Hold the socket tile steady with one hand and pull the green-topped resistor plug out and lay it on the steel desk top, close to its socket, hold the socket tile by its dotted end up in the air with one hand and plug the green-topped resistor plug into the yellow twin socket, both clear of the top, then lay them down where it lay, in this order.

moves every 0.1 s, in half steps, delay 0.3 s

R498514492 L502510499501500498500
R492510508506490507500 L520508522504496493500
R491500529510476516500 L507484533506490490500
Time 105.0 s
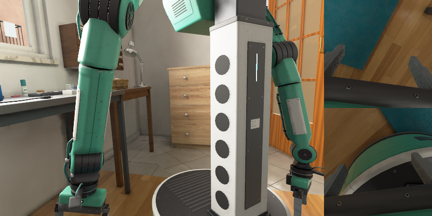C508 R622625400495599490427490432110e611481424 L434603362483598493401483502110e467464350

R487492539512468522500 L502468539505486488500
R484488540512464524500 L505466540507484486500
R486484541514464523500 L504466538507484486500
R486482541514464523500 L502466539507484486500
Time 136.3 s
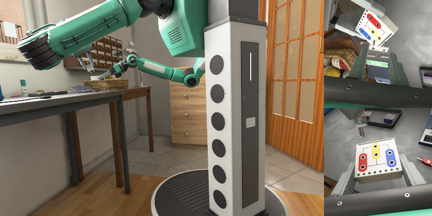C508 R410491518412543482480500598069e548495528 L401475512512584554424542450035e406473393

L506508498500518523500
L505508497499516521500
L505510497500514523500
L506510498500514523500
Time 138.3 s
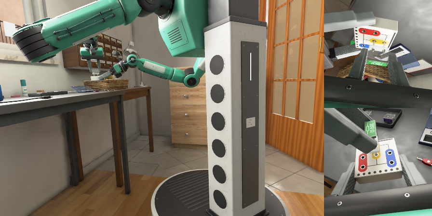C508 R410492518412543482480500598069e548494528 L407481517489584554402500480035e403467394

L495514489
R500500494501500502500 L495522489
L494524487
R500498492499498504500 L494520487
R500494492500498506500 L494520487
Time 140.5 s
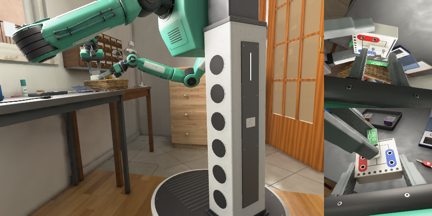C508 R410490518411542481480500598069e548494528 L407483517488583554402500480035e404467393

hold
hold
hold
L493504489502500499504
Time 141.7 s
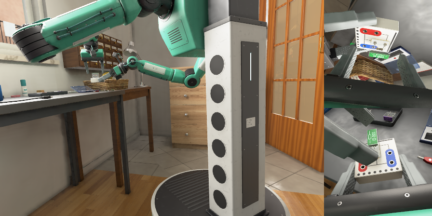C508 R410495518411542482480500598069e549496527 L407483517489584554402500480070e403467393

R493530488 L478540463
R500520492 L480538464500500500507e510536520
R504514491 L480538464
R504514491 L482538465499498498500
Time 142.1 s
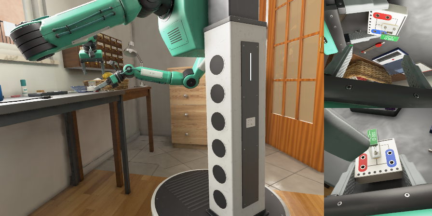C508 R404507516412543481479501598069e546496523 L405485515489584553402500480085e404466389

R502514491 L486528473
hold
hold
hold
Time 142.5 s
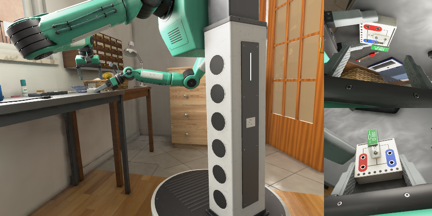C508 R404509515411542481479500598069e546497522 L402491510489584553402500480092e407466383

R502516493501498498523
hold
hold
hold
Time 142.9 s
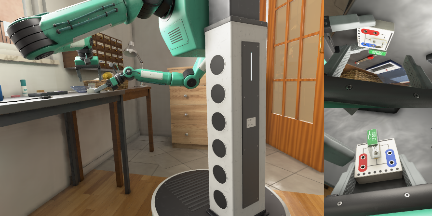C508 R404509515411542481479500598069e546497522 L402493509490584553402500480092e408467382

R506512482
R521498486501498496500
R540478494 L497508488
R551456503 L499522504
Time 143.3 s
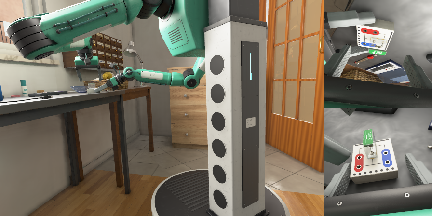C508 R404509517411541482480500598091e546497522 L402493509489584553402500480092e408467382

R549448504 L502536522502498501500e491548581
R544446503 L501542529e494550585
R540442504 L499544521502500501495e501554581
R538440502 L498540507502500499500e505554567
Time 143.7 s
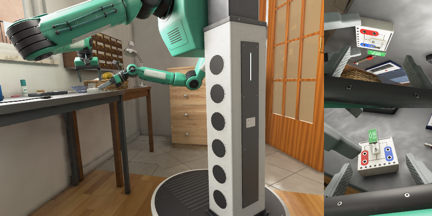C508 R411503517411542482480500598092e552499525 L402495510490584553402501480092e408468383

R536444503 L497536495502498499492e507548556
R524464498 L495534491
L495534491
L495522491
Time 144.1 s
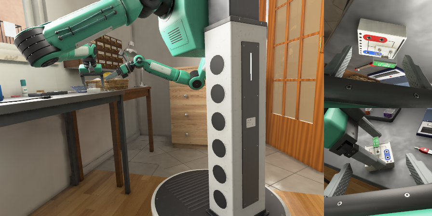C508 R421490519411542481480500598092e557498531 L403503517489584553402500480087e407472389

L495510489
hold
L495504489500500500460
L495504491500500500460
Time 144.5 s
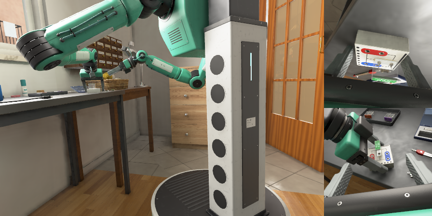C508 R424485520411542481479500598092e558498533 L403508518489584554402500480082e409474389

L495504491500498500460
L495504491502498499490
L495504491502500499490
L495504489500500500490
